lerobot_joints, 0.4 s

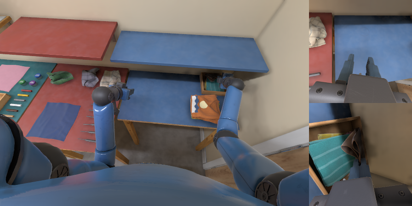R joints 17 28 70 18 -49 -112, 752 -373 903, 78 -1 -62, 62 -1 78, 4. L joints 3 -2 137 13 -92 -13, 504 191 1015, 68 -18 -71, -26 -97 0, 31. Torso joints 674. Base. Camera 98 7 1585, 51 6 -86, 11 -99 0
{"right_j1.pos": 17.4, "right_j2.pos": 27.6, "right_j3.pos": 70.4, "right_j4.pos": 17.5, "right_j5.pos": -48.9, "right_j6.pos": -112.4, "right_grip.pos": 5, "left_j1.pos": 3.4, "left_j2.pos": -2.1, "left_j3.pos": 137.5, "left_j4.pos": 12.8, "left_j5.pos": -92.1, "left_j6.pos": -12.5, "left_grip.pos": 33, "t1.pos": 674.2, "forward.pos": 0.0, "left.pos": 0.0, "turn_left.pos": 0.0}

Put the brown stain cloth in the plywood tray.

{"right_j1.pos": 17.7, "right_j2.pos": 26.1, "right_j3.pos": 73.9, "right_j4.pos": 14.9, "right_j5.pos": -56.2, "right_j6.pos": -110.3, "right_grip.pos": 0, "left_j1.pos": 3.4, "left_j2.pos": -2.1, "left_j3.pos": 137.5, "left_j4.pos": 12.8, "left_j5.pos": -92.1, "left_j6.pos": -12.5, "left_grip.pos": 33, "t1.pos": 674.2, "forward.pos": -0.1, "left.pos": 0.0, "turn_left.pos": 0.0}
